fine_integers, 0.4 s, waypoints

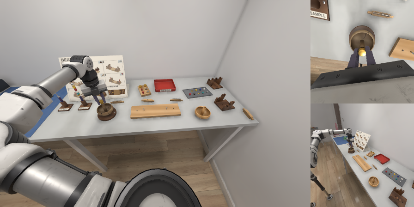R 681 339 112, 0 -1 -100, 53 -85 1, 20. Camera 252 4 520, 72 4 -69, 5 -100 0
68123,33943,11170,30106,8656,-49,2028

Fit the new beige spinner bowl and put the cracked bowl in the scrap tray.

68110,34049,11351,22829,21459,-53,827
